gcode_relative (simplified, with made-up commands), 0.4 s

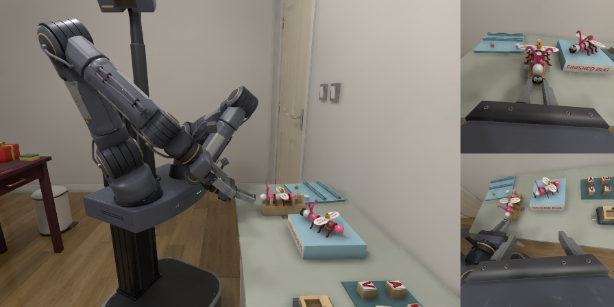R 424 -166 198, 47 54 -70, 64 -75 -15, 89. L 412 50 61, 80 42 -42, 46 -89 -1, 21. Base. Camera 710 -710 442, -43 86 -25, 89 45 0

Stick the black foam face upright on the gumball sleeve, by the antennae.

T2 G91 G1 X2.0 Y2.0 Z0.0 A0.0 B0.0 C0.0 S18.9
